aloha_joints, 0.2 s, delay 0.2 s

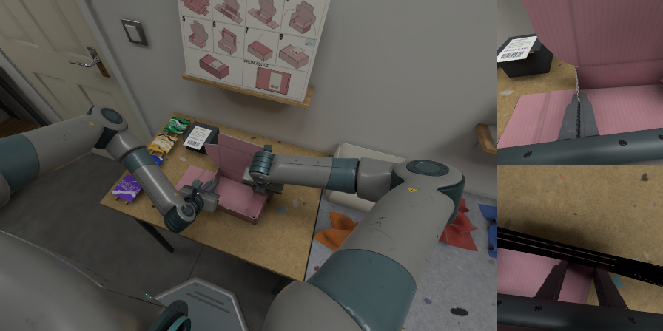R joints 79 33 -113 113 53 -66 91, 568 -136 43, 24 2 -97, 4 -100 -2, 47. L joints 64 15 -126 115 -3 -100 125, 555 56 25, 83 2 -55, 3 -100 0, 2. Torso joints 825. Base. Camera 163 -218 791, 54 19 -82, 34 -94 1
[1.125, 0.270, -2.197, 2.011, -0.044, -1.741, 2.184, 0.02, 1.386, 0.575, -1.975, 1.978, 0.920, -1.155, 1.584, 0.37, 0.825, 0.000, 0.000, 0.000]

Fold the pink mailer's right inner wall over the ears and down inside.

[1.126, 0.274, -2.195, 2.007, -0.035, -1.728, 2.183, 0.02, 1.369, 0.527, -2.002, 1.933, 0.913, -1.233, 1.610, 0.19, 0.824, 0.000, 0.000, 0.000]
